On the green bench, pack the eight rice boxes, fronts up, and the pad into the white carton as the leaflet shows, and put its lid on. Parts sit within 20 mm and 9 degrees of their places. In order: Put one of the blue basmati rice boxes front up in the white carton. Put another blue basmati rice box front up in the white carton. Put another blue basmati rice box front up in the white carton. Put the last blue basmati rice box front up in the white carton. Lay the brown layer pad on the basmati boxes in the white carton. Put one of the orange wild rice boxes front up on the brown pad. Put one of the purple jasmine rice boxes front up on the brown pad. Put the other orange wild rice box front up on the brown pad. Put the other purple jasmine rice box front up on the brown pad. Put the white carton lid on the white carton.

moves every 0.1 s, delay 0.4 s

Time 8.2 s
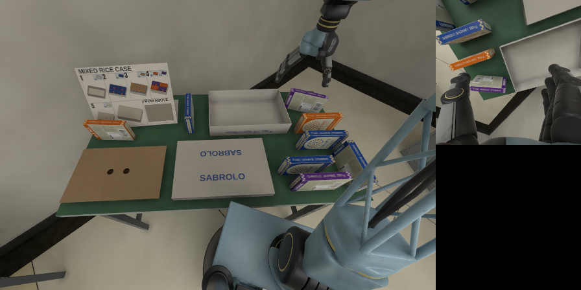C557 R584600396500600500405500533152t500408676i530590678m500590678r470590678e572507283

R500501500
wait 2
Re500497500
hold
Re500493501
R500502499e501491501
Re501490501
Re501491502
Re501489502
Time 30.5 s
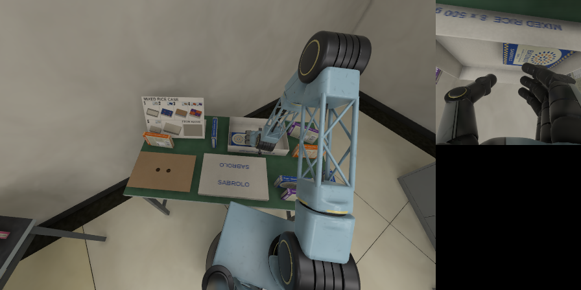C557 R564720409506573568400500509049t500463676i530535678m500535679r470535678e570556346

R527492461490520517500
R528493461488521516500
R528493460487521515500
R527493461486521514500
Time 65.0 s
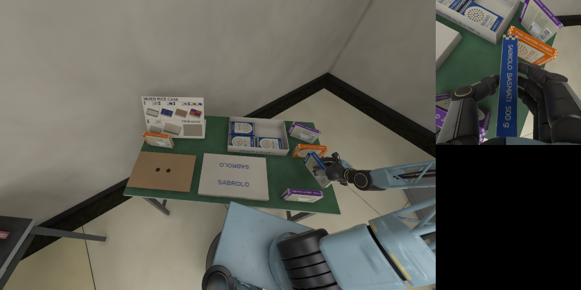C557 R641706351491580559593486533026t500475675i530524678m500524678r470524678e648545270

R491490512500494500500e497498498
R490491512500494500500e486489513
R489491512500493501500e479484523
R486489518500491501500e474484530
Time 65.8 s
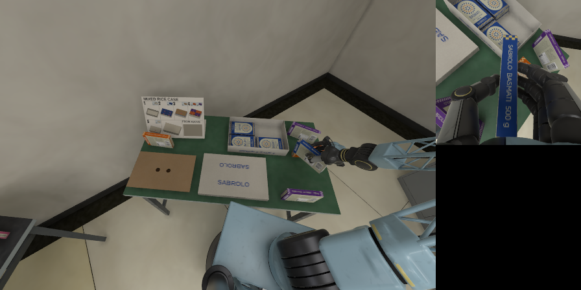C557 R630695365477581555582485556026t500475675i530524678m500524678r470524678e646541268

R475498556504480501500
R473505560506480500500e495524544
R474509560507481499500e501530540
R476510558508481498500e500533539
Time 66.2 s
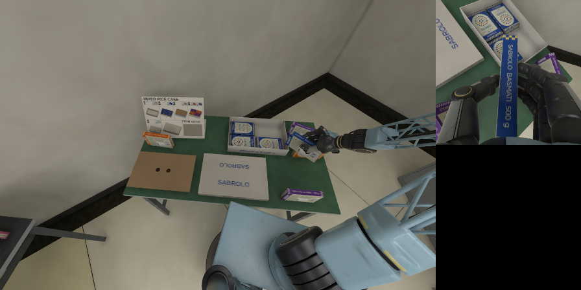C557 R623690376466579551571487569026t500475675i530524678m500524678r470523678e636537284

R475512559510482497500
R475515559511483497500
R477515555511485498500e498539536
R480515550510486498500e498538531
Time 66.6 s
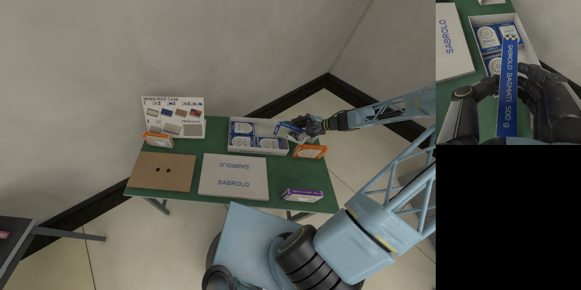C557 R612692401451576543548482586026t500475675i530524678m500524678r470523678e632547304

R483515543509488498500e494533528
R486514535508491498500e491526524
R490511524506495499500
R496505511504498499500
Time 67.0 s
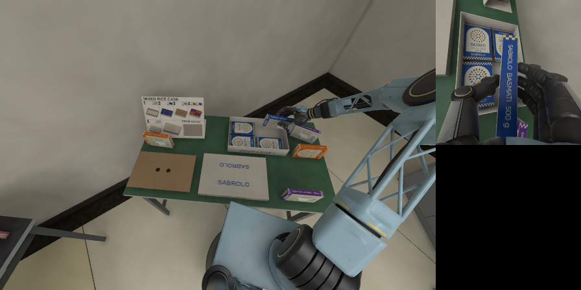C557 R600698428442572538520467592026t500475675i530524678m500524678r470523678e631563322

hold
hold
hold
R501500500
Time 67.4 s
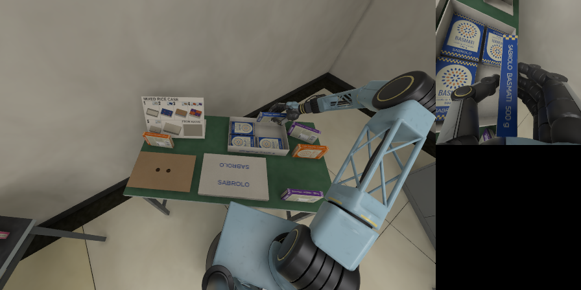C557 R595704442438570537508459591026t500475675i530524678m500524678r470523678e627577333

R501501500
R503509501501501502500
R505520503501501503500
R507530504501500502500
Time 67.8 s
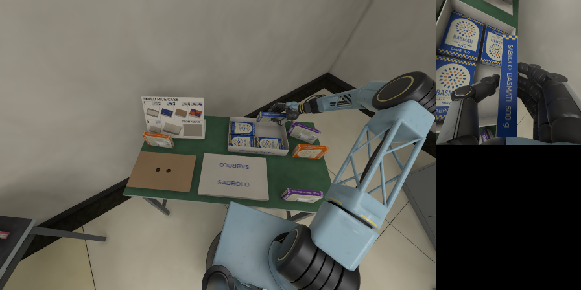C557 R595704442439570538508458590026t500475675i530524678m500524678r470523678e627577333

R505532505e498524512
R503531505
R503528505
R504523503
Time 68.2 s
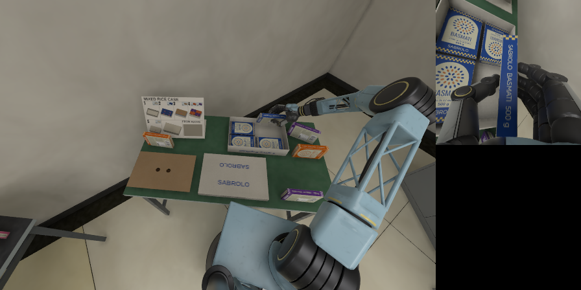C557 R596709443437568539509457590026t500475675i530524678m500524678r470523678e629582334

R503517502
R501511500
R500507499
R501504499
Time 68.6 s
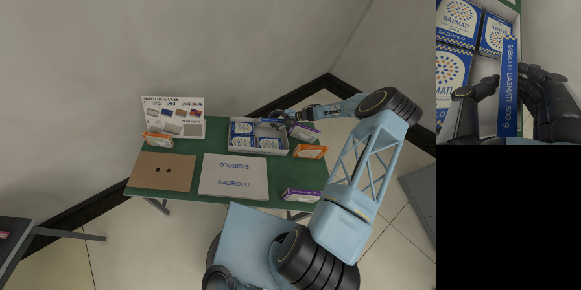C557 R598723445437568538509457590026t500475675i530524678m500524678r470523678e628593339

hold
hold
hold
R500501500t500511496i500493498m500494498r500493498
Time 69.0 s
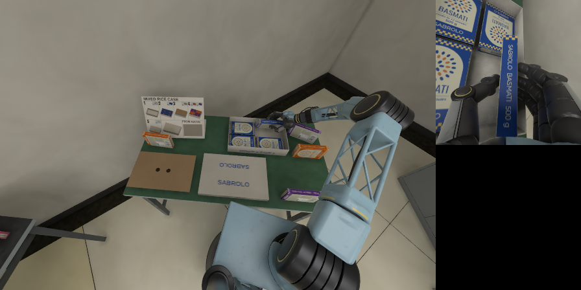C557 R598727446437568539509457590026t500475675i530524678m500524678r470523678e628598340

R499501500500501499500t500501500i500499500m500499500r500499500
R498500498499504491500t500499500i500501500m500501500r500501500e492477499
R498499495498508483500
R497500493498510478500t500500499i500501500m500501500r500501500
R496501492497510477500t500500499i500502500m500501500
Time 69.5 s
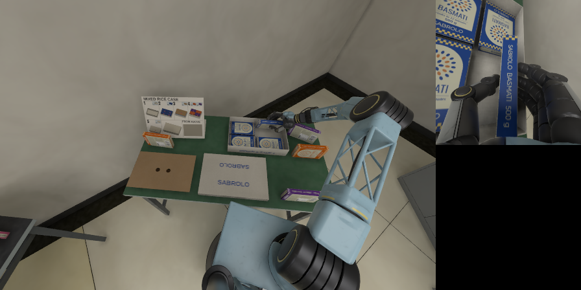C557 R598728446438568539509457590026t500474675i530524678m500524678r470524678e628598341

R497502492497510477500t500496500i500505500m500504500r500504500
R497502493497510477500t500492500i500509500m500508500r500510499e442465514
R497502494498509480500t500487500i500511500m500511500r500512499e441474515
R498502496498507484500t500484500i500512500m500512500r500512500e440481515
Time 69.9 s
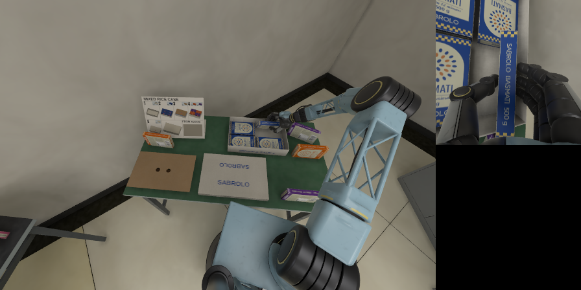C557 R598728444460581543509457590030t500472676i530525678m500525678r470526679e621586341

R499502495498506486500t500482499i500512500m500512500r500511500e437486515
R499504493498505489500t500481499i500512500m500512500r500511500e448490511
R497510488499503493500t500484499m500509500
R499512486m500506500r500505500
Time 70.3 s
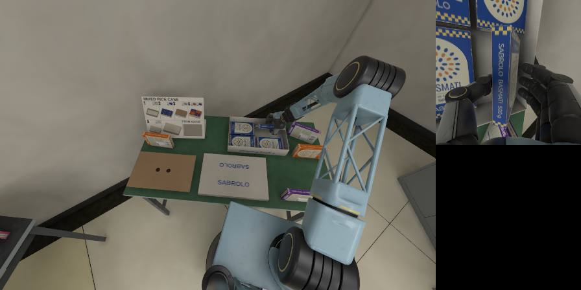C557 R597728441490590544509457590049t500461676i530534678m500534678r470535678e602573346

R500510488t500496499
R500504492t500501500
R498504492t500502500
R499503493t500503501
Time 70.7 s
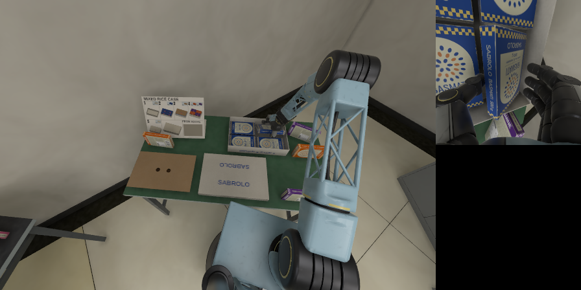C557 R597731437504591542509458590083t500440675i530547678m500547678r470547678e586570350

R499503495t500503501
R499503500t500503501
R500502507t500503501
R501502512t500503501
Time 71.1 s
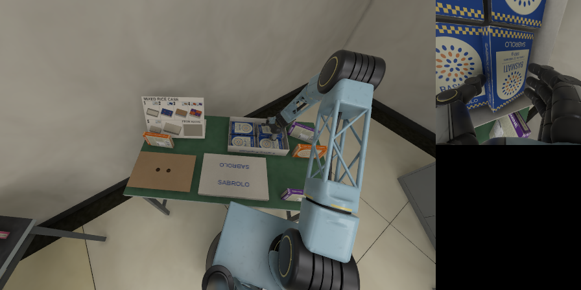C557 R597732434505591542509458590082t500443675i530548678m500548678r470548678e588570350

R501502514t500503501
R501502511
Rt500503500
R500499500
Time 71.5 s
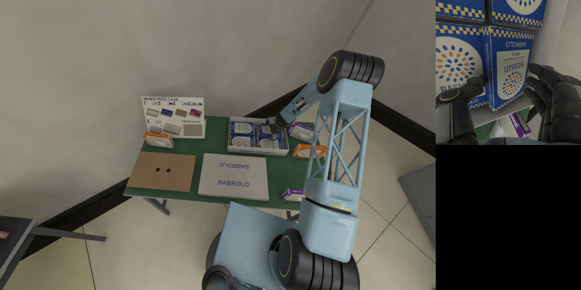C557 R596732434504591542509458590079t500446675i530548678m500548678r470548678e588570350

R500493497
R500491496
R500495498
R500499500
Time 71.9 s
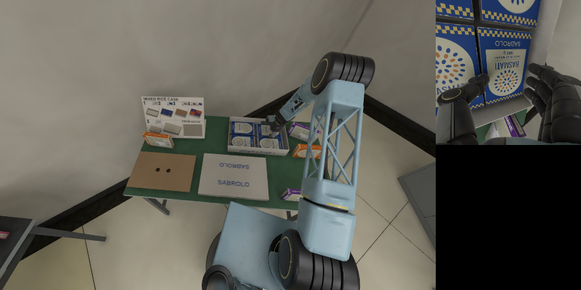C557 R597733438504591542509458590077t500448676i530548678m500548678r470548678e584571351

hold
hold
hold
hold
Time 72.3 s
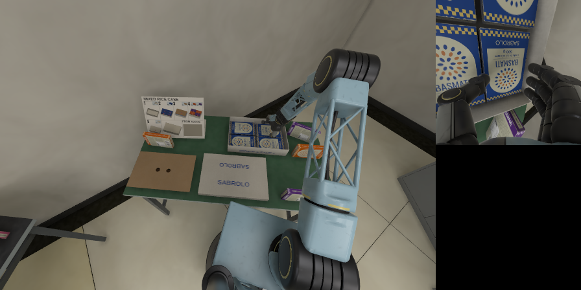C557 R597730437504591542509458590076t500449676i530548678m500548678r470548678e585569350

hold
hold
hold
hold
Re496498500
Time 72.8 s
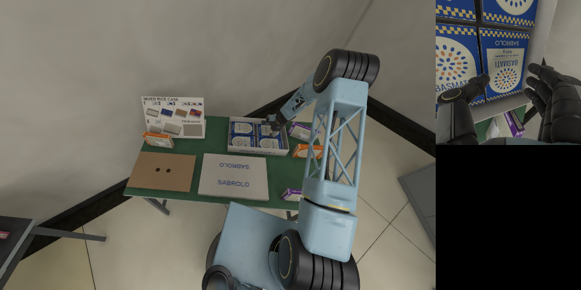C557 R597730437504591542509458590076t500449676i530548678m500548678r470548678e584569350

hold
Re495497500
hold
Re494498500
Re493497500
Re491497501
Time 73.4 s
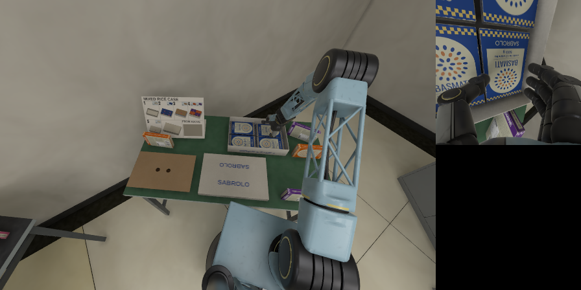C557 R597729437504591542509458590076t500449676i530548678m500548678r470548678e584569350

Re490497501
Re488499502
Re485498502
Re481498503
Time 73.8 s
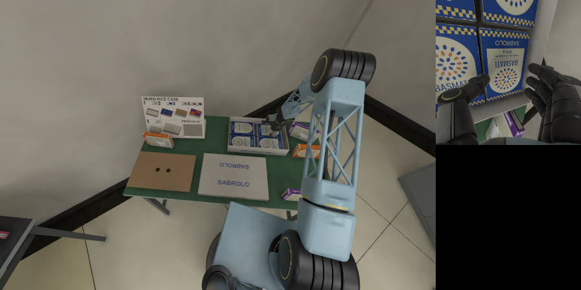C557 R597730437504591542509458590076t500449676i530548678m500548678r470548678e582569351

Re477499503
Re475500504
Re473501504
Re472502504
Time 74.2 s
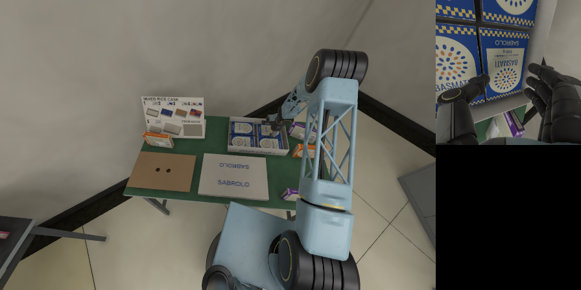C557 R597730437504591542509458590076t500449676i530548678m500548678r470548678e578569352

R501501500e472504504
Re472504503
Ri500499500m500499500r500499500e472505503
R495499498502499499500t500504500i500496500m500496500r500496500e478500500
